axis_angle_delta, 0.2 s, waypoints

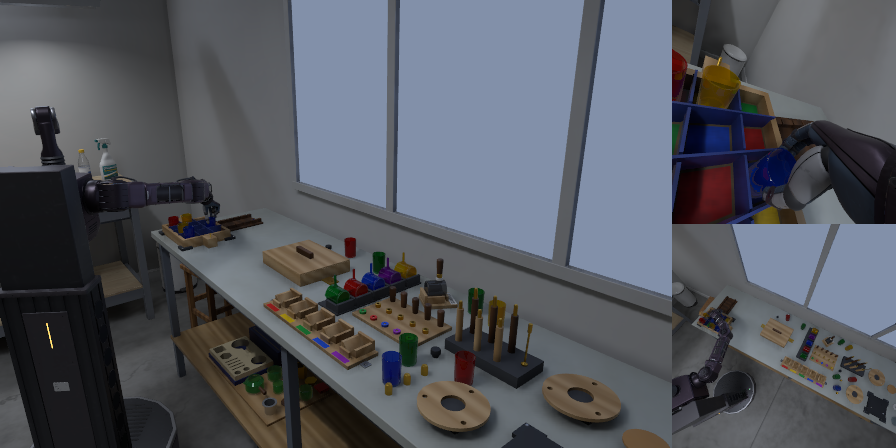R 669 -326 73, 0 0 -100, 98 -19 0, 41, tips 13 12 104, 20 66 105, 5 65 105, -8 36 47, -18 35 42. Base. Camera -1484 -810 732, 95 -4 -31, -5 -100 -2

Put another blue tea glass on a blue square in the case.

position: 0.0 -0.1 -0.2; gripper: 4.0; thumb: 0.0 -0.2 0.0; index: 0.0 0.1 0.0; middle: 0.0 0.1 0.0; ring: 0.0 0.0 0.0; little: 0.0 0.0 0.0
